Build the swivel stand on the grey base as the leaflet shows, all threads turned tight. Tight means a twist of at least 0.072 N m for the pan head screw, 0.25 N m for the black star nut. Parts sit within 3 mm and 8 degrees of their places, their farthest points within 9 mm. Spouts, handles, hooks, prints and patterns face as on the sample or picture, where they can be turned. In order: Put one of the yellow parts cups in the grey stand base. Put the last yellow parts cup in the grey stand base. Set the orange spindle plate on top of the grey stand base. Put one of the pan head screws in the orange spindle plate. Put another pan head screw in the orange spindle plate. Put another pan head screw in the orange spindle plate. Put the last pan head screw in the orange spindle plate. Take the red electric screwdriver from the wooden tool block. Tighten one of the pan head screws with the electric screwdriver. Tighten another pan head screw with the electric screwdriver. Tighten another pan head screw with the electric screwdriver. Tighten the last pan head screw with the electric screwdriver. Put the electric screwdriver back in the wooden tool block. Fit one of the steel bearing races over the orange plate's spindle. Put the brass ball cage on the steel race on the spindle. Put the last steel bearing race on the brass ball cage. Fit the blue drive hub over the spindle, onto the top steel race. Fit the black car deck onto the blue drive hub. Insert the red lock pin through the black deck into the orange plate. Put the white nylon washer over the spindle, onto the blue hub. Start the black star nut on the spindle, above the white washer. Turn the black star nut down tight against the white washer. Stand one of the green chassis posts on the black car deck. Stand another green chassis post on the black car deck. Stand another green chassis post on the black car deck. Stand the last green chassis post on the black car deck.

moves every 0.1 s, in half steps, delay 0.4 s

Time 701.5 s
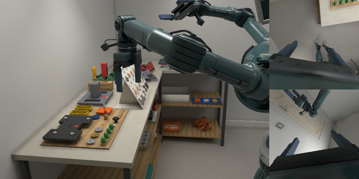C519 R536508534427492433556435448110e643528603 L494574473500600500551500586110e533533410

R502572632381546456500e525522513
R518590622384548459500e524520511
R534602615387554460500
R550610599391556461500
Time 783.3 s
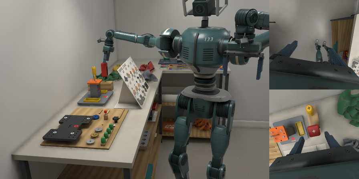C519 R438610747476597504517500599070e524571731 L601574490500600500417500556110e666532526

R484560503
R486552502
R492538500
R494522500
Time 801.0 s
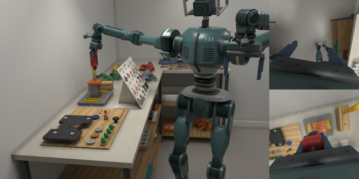C519 R424594690474596504514499599042e501565719 L602574490500600501417500556110e666532526

hold
hold
hold
hold
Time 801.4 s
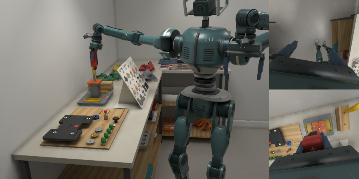C519 R424594690474596504514499599042e501565719 L602574490500600501417500556110e666532526

hold
hold
hold
hold
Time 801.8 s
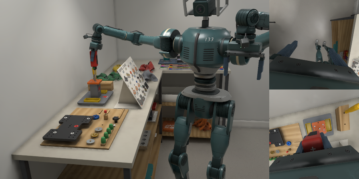C519 R424594690474596505514499599042e501565719 L602574490500600501417500556110e666532526

hold
hold
hold
hold
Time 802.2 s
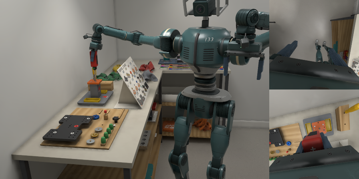C519 R424594690474596505514499599042e501565719 L602574490500600501417500556110e666532526

hold
hold
R498514501498502501500
hold
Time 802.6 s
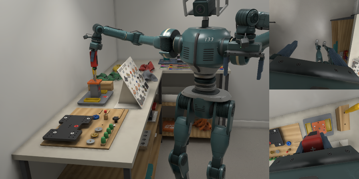C519 R424594690474596504514499599042e501565719 L602574490500600501417500556110e666532526

hold
hold
R496514501
hold
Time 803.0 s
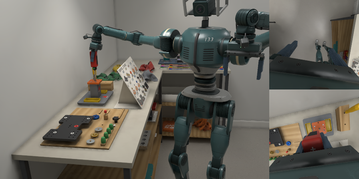C519 R424595690474596504514499599042e501565720 L602574490500600501417500556110e666532526

hold
hold
hold
hold
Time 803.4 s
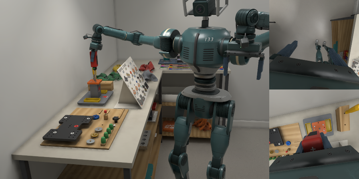C519 R424595689474596504512499599042e501565719 L602574490500600501417500556110e666532526

hold
R496506501497498499500
R496500501497492499500
R498492501
R499484498
R501476497501500502500
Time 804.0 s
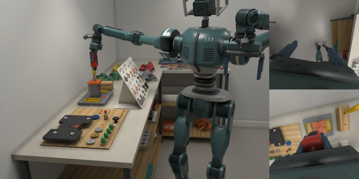C519 R424595690474596504513499599042e501565720 L602574490500600500417500556110e666532526

R501476504
R503482524500504500500
R508488546500510500500
R510496558
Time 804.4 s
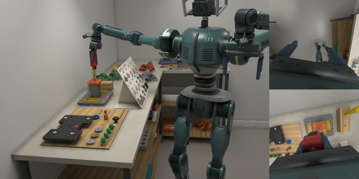C519 R424593690474597502510500600042e501565719 L601574490500600500417500556110e666532526

R509502556500504500500
R506506540
R504508520
R502506508502500499500
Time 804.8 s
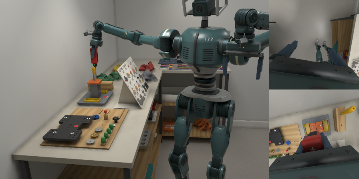C519 R424590695474597503513500599042e502564720 L601574490500600500417500556110e666532526

hold
hold
hold
hold
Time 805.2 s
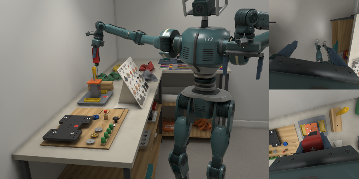C519 R426591704474597504515500599042e506564723 L601574490500600500417500556110e666532526

R502500499
R503502501498500501500
R503506501e503508503
R502510499e503508503
R500512500e503504503
R500510500e503504501 Le502500499
R500512500
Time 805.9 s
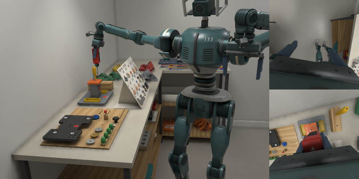C519 R426592704475597504515500599042e507564723 L601574490500600500417500556110e666532526

R500516500
R498518501
R498518501
hold
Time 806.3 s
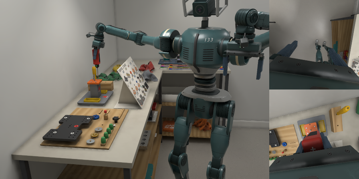C519 R426594704474596504515500599042e507566724 L601574490500600500417500556110e666533526

hold
hold
hold
R499518503
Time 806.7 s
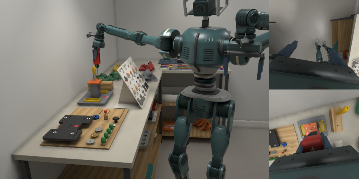C519 R426594704473596504515500599042e508566724 L602574490500600500417500556110e666533525

hold
R498518501
R496518501
hold
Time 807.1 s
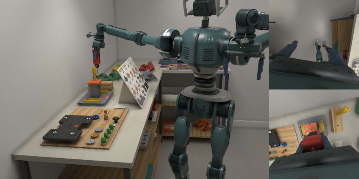C519 R426594704473596504515500599042e508566724 L602574490500600501417500556110e666533525

hold
R498518501
hold
hold
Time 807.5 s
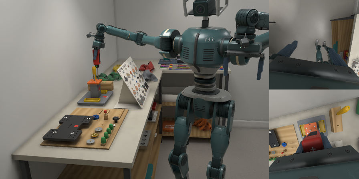C519 R426594704473596504515500599042e508566724 L602574490500600501417500556110e666533525

hold
hold
hold
hold
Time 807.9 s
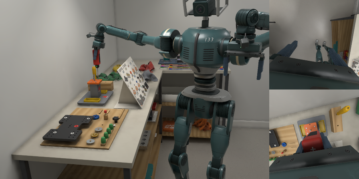C519 R426594704473596504515500599042e508566724 L602574490500600501417500556110e666533525

hold
hold
hold
hold
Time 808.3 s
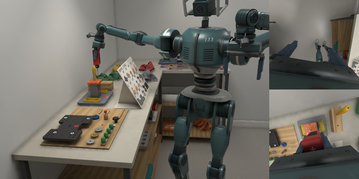C519 R426594704473596504515500599042e508566724 L602574490500600501417500556110e666533525

R499514503499500498500
hold
hold
hold
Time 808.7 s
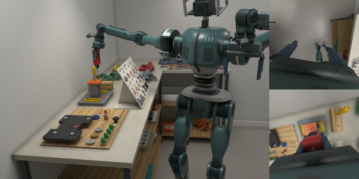C519 R426595704474596504515500599042e508566724 L602574490500600501417500556110e666533525

hold
hold
hold
hold
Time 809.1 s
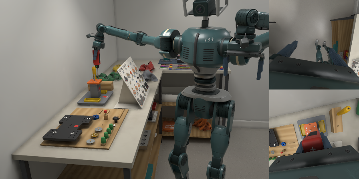C519 R426595703474596504513499599042e508566724 L602574490500600501417500556110e666533525

hold
R499506503499498498500
R499500503499494498500
R499498503499494498500
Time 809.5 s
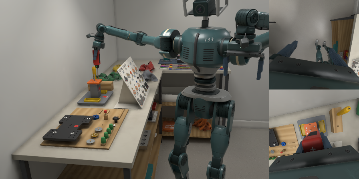C519 R426595703474596504513499599042e508566724 L602574490500600501417500556110e666533525

hold
hold
R502480499
R501466502
R503468516
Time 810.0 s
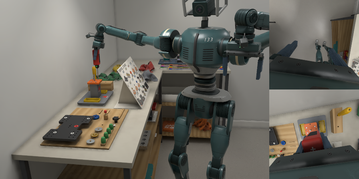C519 R426595704474597502509500600042e508566724 L601574490500600500417500556110e666533525

R505482534500502500500
R508504558500504500500
R510526577500504500500
R511536587500504500500
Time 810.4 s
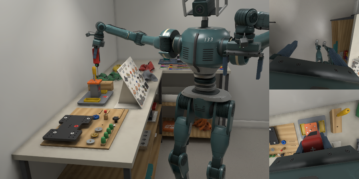C519 R426591704474597503509500600042e507565723 L601574490500600500417500556110e666533525

R513538586500504500500
R512538584500504500500e524514511
R512538584500504500500e521518508
R512538584500504500500
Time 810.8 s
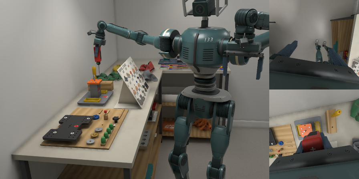C519 R428592716475597503511500599042e511565725 L601574490500600500417500556110e666533525

R510536579500504500500
R509532562
R506528540503502501500
R502524520
